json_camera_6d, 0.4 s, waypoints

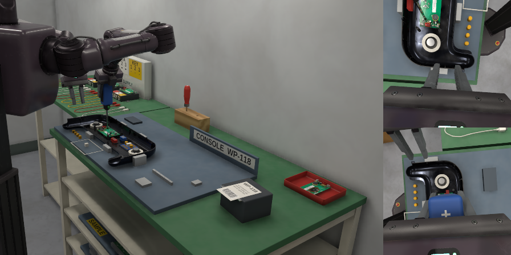R -379 -149 1754, -29 73 62, 79 -17 58, 42. L -513 -118 1821, 16 98 7, -80 17 -58, 30. Base. Camera 664, 4 -94 -34
{"right": {"position": [-0.379, -0.149, 1.754], "rotation": [-0.534, -0.661, 0.526, 0.792, -0.175, 0.585], "gripper": 0.042}, "left": {"position": [-0.513, -0.118, 1.821], "rotation": [0.582, -0.040, -0.812, -0.796, 0.175, -0.579], "gripper": 0.030}, "base": [0.000, 0.000, 0.000]}

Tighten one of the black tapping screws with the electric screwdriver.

{"right": {"position": [-0.379, -0.140, 1.757], "rotation": [-0.534, -0.664, 0.523, 0.791, -0.175, 0.586], "gripper": 0.032}, "left": {"position": [-0.513, -0.118, 1.822], "rotation": [0.580, -0.046, -0.813, -0.796, 0.177, -0.578], "gripper": 0.030}, "base": [0.000, 0.000, 0.000]}
